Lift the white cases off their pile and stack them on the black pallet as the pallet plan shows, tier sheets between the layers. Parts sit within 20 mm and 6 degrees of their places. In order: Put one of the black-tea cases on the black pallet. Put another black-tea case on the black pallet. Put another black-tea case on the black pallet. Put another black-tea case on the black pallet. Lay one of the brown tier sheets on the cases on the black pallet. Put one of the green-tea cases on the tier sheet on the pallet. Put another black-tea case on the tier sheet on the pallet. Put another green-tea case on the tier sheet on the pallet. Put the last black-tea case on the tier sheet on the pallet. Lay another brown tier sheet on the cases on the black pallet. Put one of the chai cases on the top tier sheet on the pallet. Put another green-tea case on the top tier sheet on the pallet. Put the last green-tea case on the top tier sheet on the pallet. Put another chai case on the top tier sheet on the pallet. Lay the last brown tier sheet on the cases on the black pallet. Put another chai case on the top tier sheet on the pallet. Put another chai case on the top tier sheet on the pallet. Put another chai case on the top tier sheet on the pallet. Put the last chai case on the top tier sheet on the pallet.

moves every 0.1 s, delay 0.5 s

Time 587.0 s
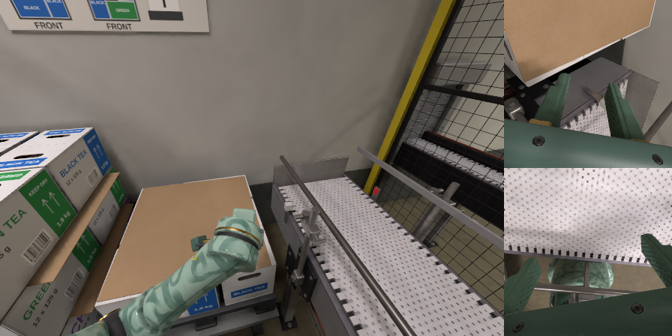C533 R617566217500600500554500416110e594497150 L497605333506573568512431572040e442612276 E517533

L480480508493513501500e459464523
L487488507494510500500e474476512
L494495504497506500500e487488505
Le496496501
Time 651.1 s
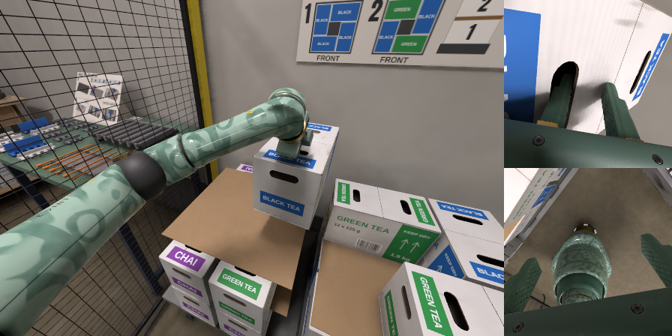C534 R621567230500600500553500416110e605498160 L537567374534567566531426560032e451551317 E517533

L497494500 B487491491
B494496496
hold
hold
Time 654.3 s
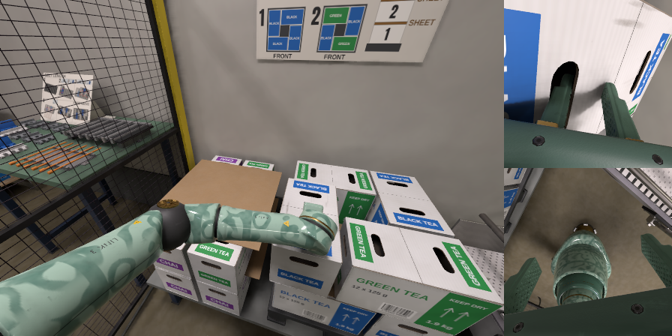C534 R621567230500600500553500416110e605498160 L546619350522567571519425564032e462574309 E517533

L511508505502499500500
L506507502
L502506499
L500504498
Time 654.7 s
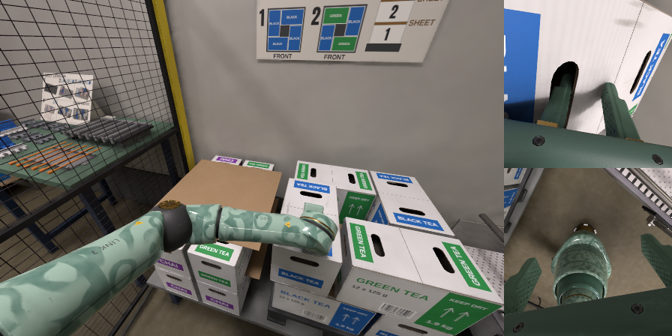C534 R621567230500600500554500416110e605498160 L547620352523566572519425563032e463575309 E517533

L500501498
L499500498
hold
L499500498503500499506
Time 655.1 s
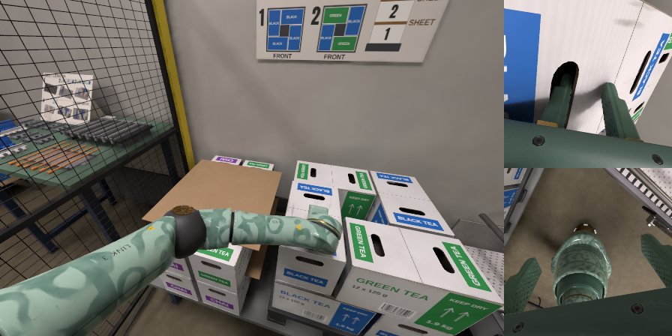C534 R621567230500600500554500416110e605498160 L552626355521567571519426564032e469576306 E517533

hold
hold
hold
L499503500497500501510
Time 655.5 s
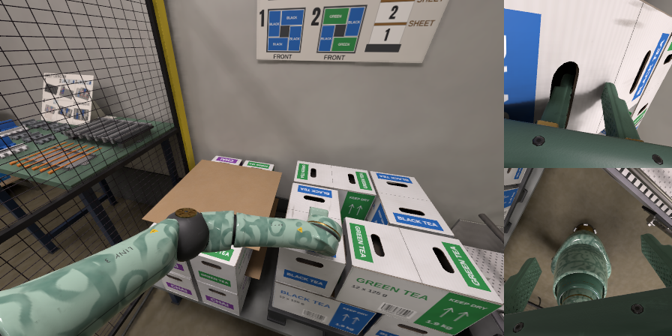C533 R621567230500600500554500416110e605498161 L553628355521567571519426564032e470576306 E517533

L498502501495501502506
L497503497492501502500
L496500495490500503500
L494493489486500504500
L494485483485500505500
L494473479490500503500
L492468478e489486509
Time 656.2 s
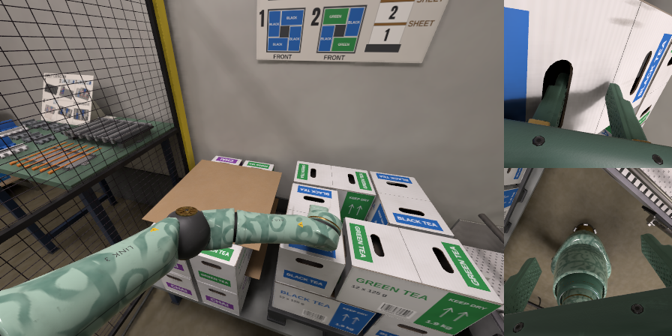C533 R621567230500600500553500416110e605498161 L552628356521571568521429568038e471576306 E517533

L482470481505500499500
L470477485512499497500
L463485489516498496500
L461491491518498496500
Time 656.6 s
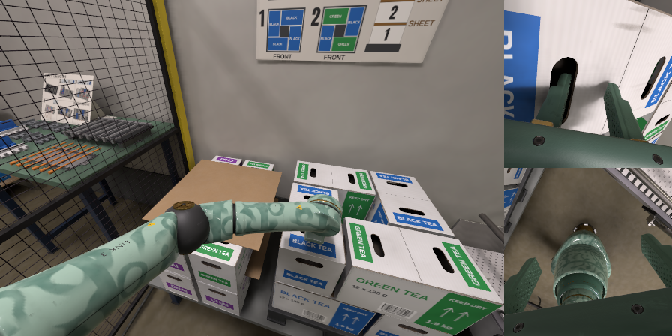C533 R621567230500600500554500416110e605498161 L551625351517583553524444579038e471573308 E517533

L461495492518499495500
L461498493518499495500
L462501494519498495500
L463505493519498495500e468515493
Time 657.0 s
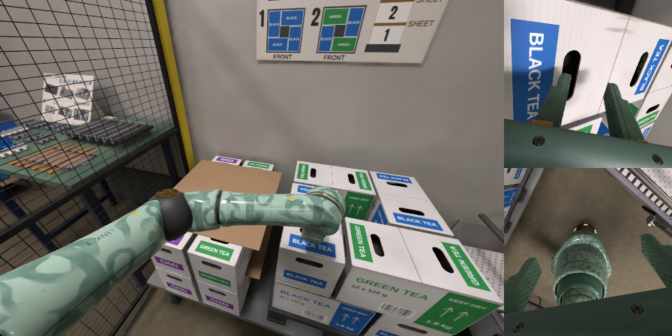C533 R621567230499600500553500416110e605498161 L545614344517581556524442578038e461569312 E517533

L466513491519498495500e472517490
L469521490519498495506e478521487
L473530489519498495500e484525484
L475537489518499495505e489527482
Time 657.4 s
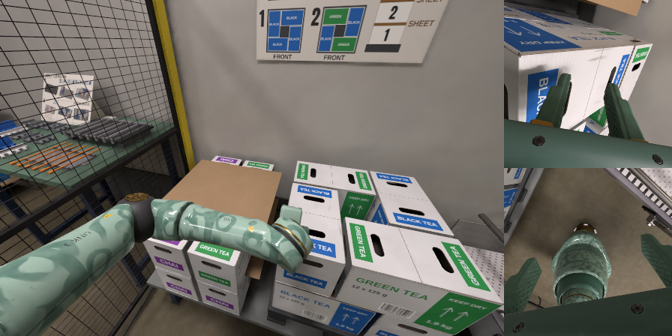C533 R621567230499600500554500416110e605498161 L527610340522560577517420558038e444574312 E517533

L478540489518499495500e495529480
L480540490517499495500e500529479
L486532493513500497500
L491523497508500498500
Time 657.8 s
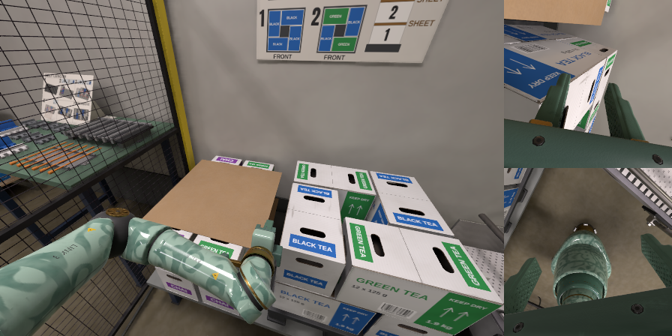C533 R621567230500600500553500416110e605498161 L513615337523535591510406534044e432581308 E517533

L496512499
hold
L499500500
hold
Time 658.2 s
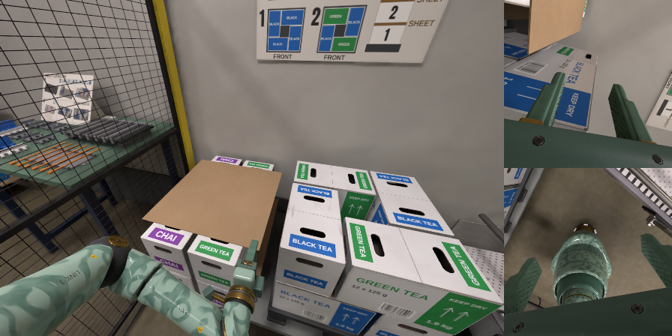C533 R621567230500600500554500416110e605498161 L503631333523508597502400508049e430593300 E517533

L500501501
L502507504500499500500
L504515507
L505522512500499500500
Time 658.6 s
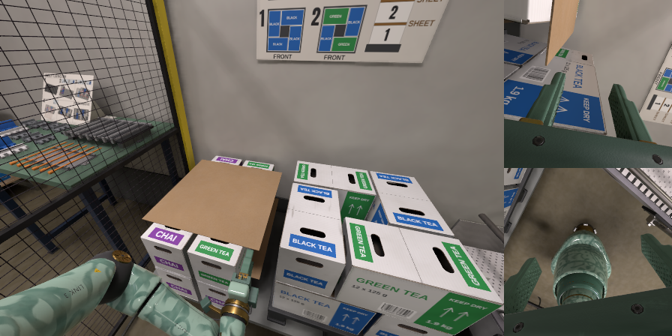C533 R621567230500600500554500416110e605498161 L501637332524500597500400500049e431597297 E517533

L506524516500499500500
L505522519e520503500
L504518520
L505511522
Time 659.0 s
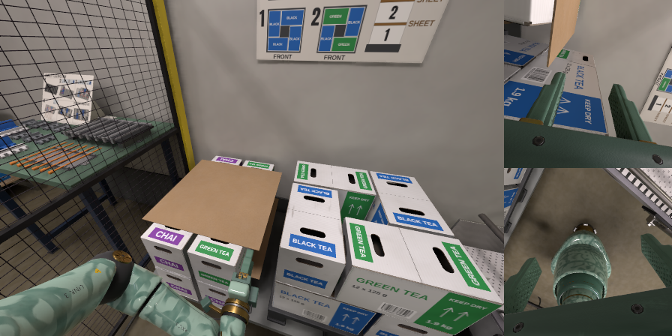C533 R621567230500600500554500416110e605498161 L501638333523501597500400501049e431597297 E517533

L505506522
L504503521
L504501519
L504500516
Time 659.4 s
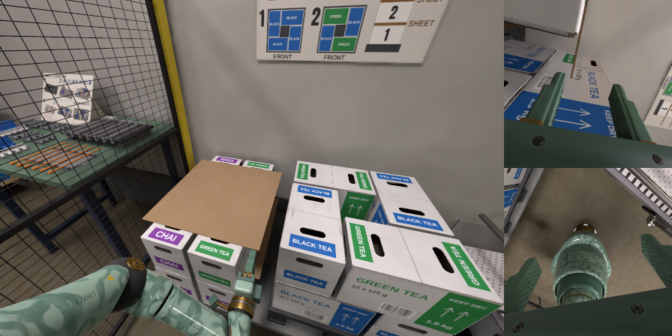C533 R621567230500600500554500416110e605498161 L503647338522500598500400500049e439600295 E517533

L503499512500500501500
L501499506
hold
hold
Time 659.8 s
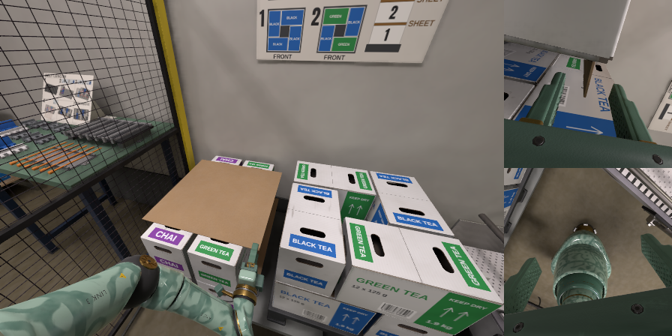C533 R621567230500600500554500416110e605498161 L506652349522500598500400500049e444599296 E517533

L499500500500500500460
L500500500500500500460
L500500500500500500460
L500499499500500500487
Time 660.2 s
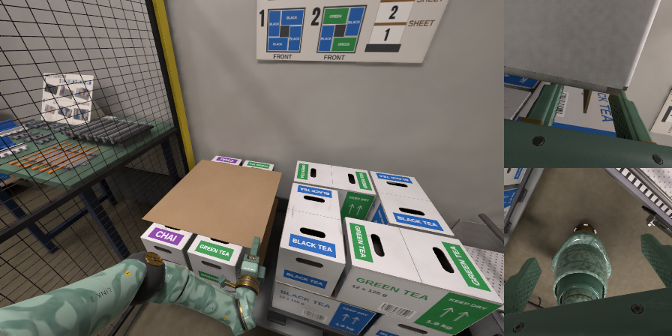C533 R621567230500600500554500416110e605498161 L507652354522500598500400500049e446598297 E517533

hold
hold
hold
hold
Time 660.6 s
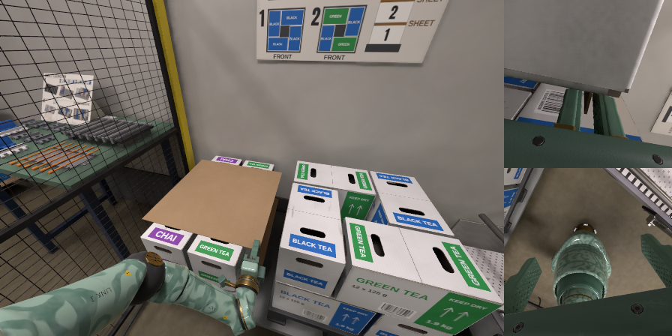C533 R621567230500600500554500416110e605498161 L507652354522500598500400500002e446598297 E517533

hold
L500500500
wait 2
L500492499e498495504
L500484497e493491508
L498478495e488489509
L497474492
L497469490
L499467487502499500500
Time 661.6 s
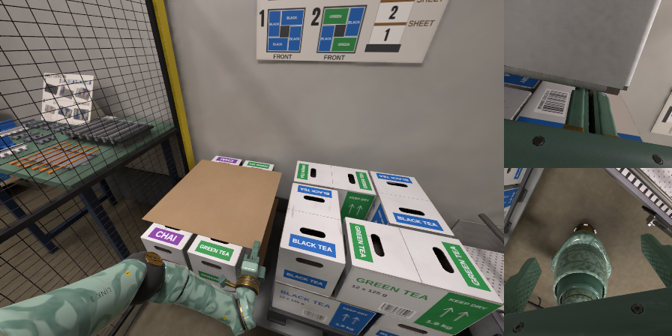C533 R621567230500600500553500416110e605498161 L507652354522500598500400500003e446598297 E517533

L505460488502497500500e492493505
L512454489502496500500e499493506
L515451489502496500500e504494505
L516451488502496500500e507497503
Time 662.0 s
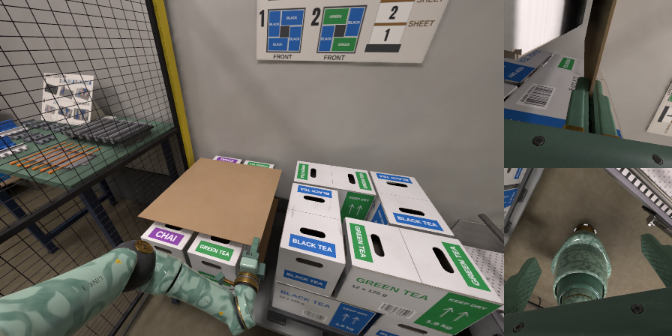C533 R621567230500600500554500416110e605498161 L506643351521502598500400502003e441594301 E517533

L516452489502495500500e511499501
L515458491502495500500e514500500
L512468494502497500500
L508479496502499501500
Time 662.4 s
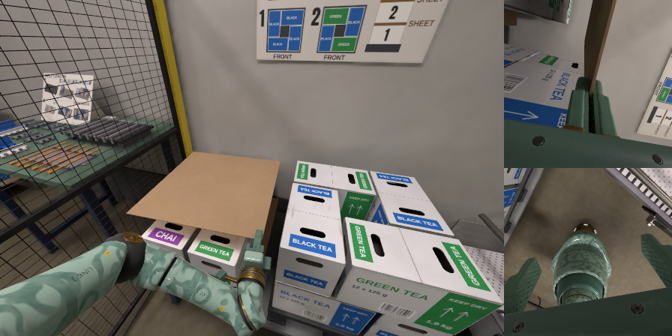C533 R621567230500600500554500416110e605498161 L509625346515502599500400502003e437590303 E517533

L504489498
hold
hold
L499499500502499501500
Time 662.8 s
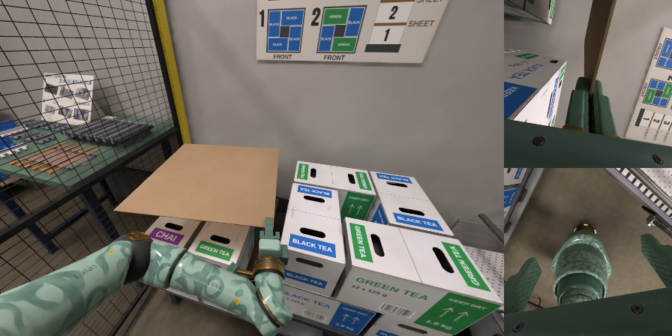C533 R621567230500600500553500416110e605498161 L515607342507502600500400502003e442591303 E517533

hold
L500499499
B500499499
B501496492
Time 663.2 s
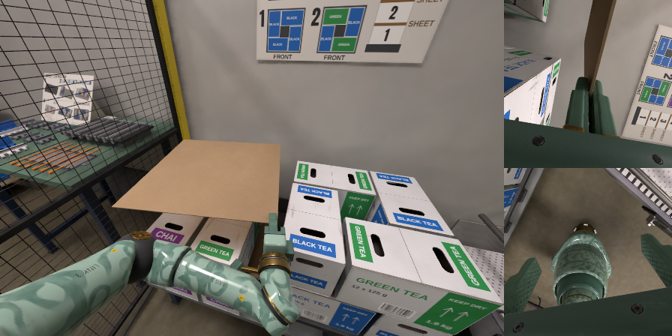C533 R621567230500600500554500416110e605498161 L517603342507501600500400501003e444590303 E517533

B502490479
B504482465
B506475452
B507469441
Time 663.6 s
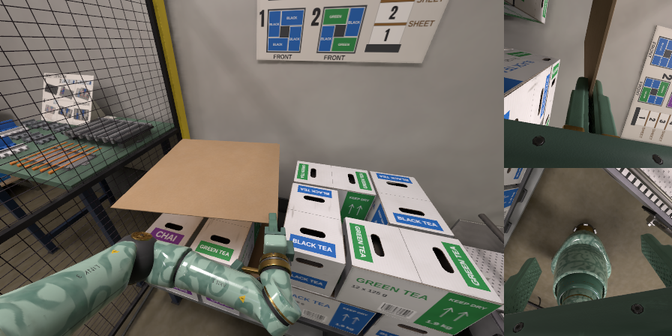C533 R621567230500600500554500416110e605498161 L517603342506500600500400500003e444591303 E517533

B508465433
B508462428
B508461426
B508462428
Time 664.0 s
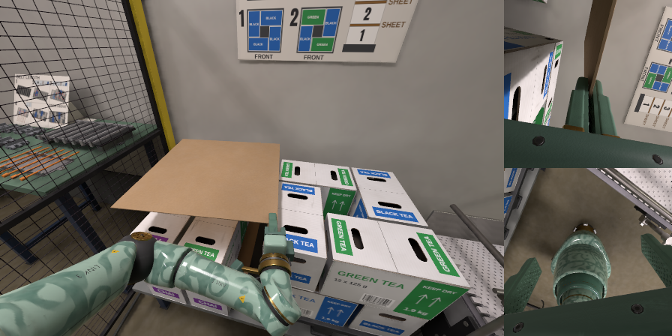C533 R622567230500600500553500415110e605498163 L517603342506500600500400500003e441591302 E517533

B508465433
B507470442
B506475453
B504482465
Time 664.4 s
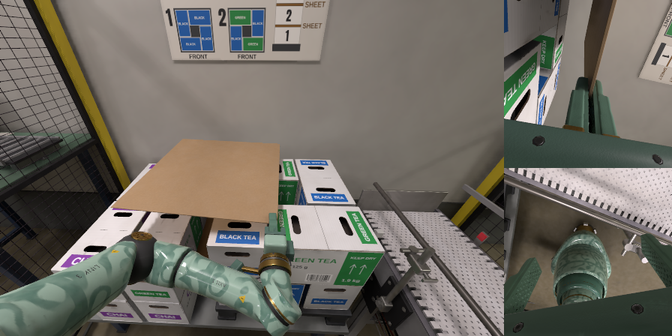C533 R621567230500600500553500416110e605498161 L517603342506501600500400501003e444591303 E517533

B502490480
hold
hold
hold
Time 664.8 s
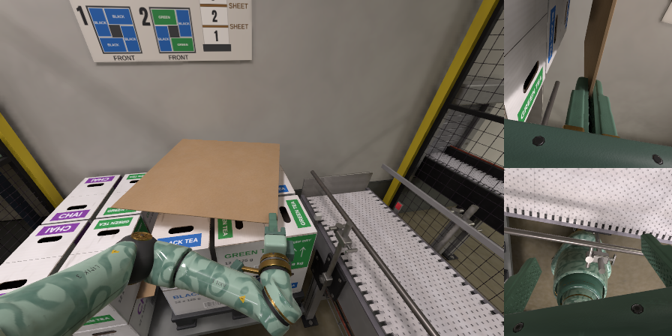C533 R621568230499600500554500416110e604498163 L517603342506501600500400500003e440591302 E517533

hold
hold
hold
L503494500501499501500
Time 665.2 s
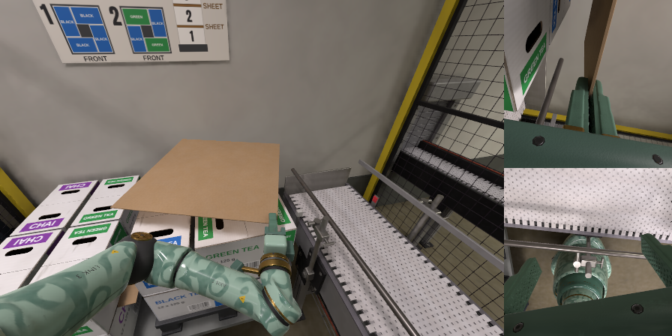C533 R621567230500600500554500416110e605498161 L517603342506500600500400500003e444591303 E517533

L508489502501497501500
L513489506501494501500
L517494512501491500500
L520503518501488500500
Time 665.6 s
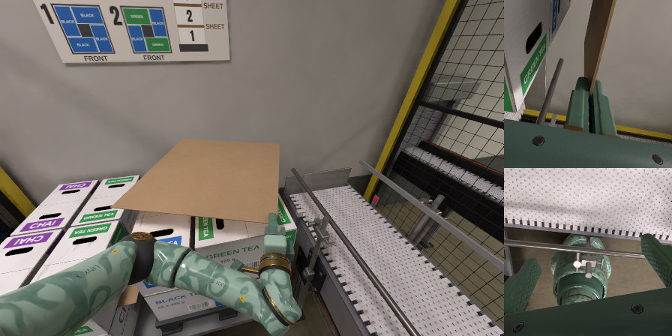C533 R621567230500600500554500416110e605498161 L517603342506501600500400500003e444591303 E517533

L520512521501486501500
L517517520501487501500
L514519518501489501500
L509516513501492501500
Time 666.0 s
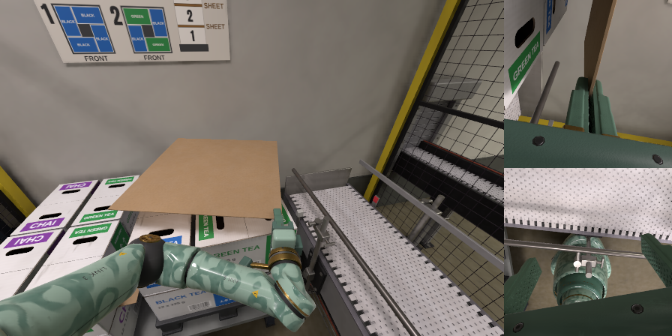C533 R621567230500600500554500416110e605498161 L521600344498501600500400501003e449592302 E517533

L506512508500495501500
L503506503500498501500
L500501501
Le500497503
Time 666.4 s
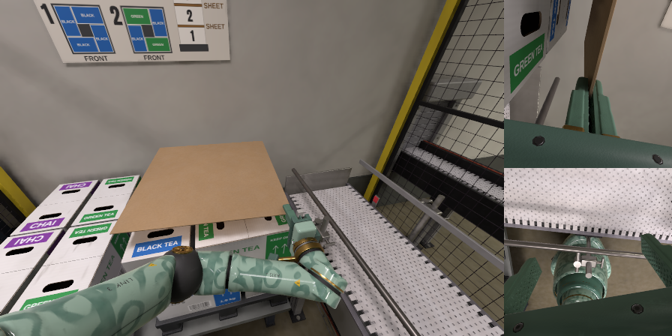C533 R621567230500600500554500416110e605498161 L528606352477500597500400500003e467593296 E517533

hold
L500499499
L500500499
L500506500
